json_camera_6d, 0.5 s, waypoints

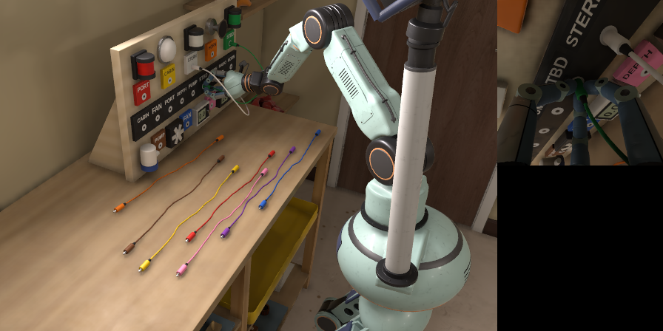R -141 -271 1662, -88 0 48, 24 87 43, 7, tips 0 -13 144, 9 7 144, -9 5 142. Base. Camera 877, 4 -83 -56
{"arm": {"position": [-0.141, -0.271, 1.662], "rotation": [0.419, -0.488, 0.765, 0.239, 0.873, 0.426], "gripper": 0.007, "thumb": [0.000, -0.013, 0.144], "index": [0.009, 0.007, 0.144], "middle": [-0.009, 0.005, 0.142]}, "base": [0.000, 0.000, 0.000]}

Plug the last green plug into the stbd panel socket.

{"arm": {"position": [-0.141, -0.270, 1.663], "rotation": [0.418, -0.490, 0.765, 0.240, 0.872, 0.427], "gripper": 0.001, "thumb": [0.000, -0.014, 0.144], "index": [0.009, 0.008, 0.144], "middle": [-0.009, 0.006, 0.143]}, "base": [0.000, 0.000, 0.000]}
